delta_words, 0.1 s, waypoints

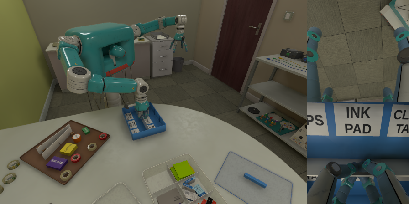R -63 606 726, 1 100 2, 37 -2 93, 0, tips 0 -6 122, 7 0 122, 0 7 122, -7 0 122. L 205 369 1311, 0 100 0, -57 0 -82, 126, tips 0 73 123, 73 0 123, 0 -73 123, -73 0 123. Base. Camera 645, 0 56 83, 100 0 0

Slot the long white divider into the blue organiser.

R left 2 down 6 tipnear 1 tipleft 1 close 1t500499500i501500500m500501500r499500500 L right 1 near 1 tipaway 0 B500500500
